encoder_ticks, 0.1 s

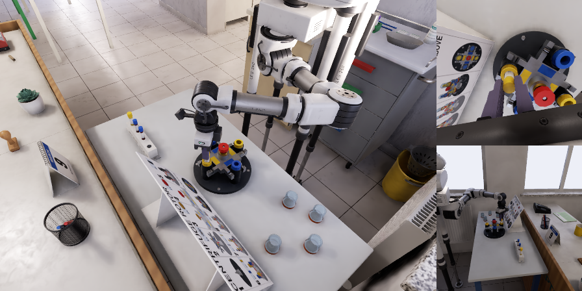R joints -67 97 82 120 80 94 5, 650 49 144, 0 0 -100, -86 -52 0, 18. Torso joints 612. Base. Camera 1035 432 774, -51 -44 -74, -68 74 2
1281,3149,2980,3414,2958,3115,2109,18,612,0,0,2048

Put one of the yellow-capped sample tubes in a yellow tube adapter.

1280,3137,3000,3420,2978,3102,2108,14,612,0,0,2048
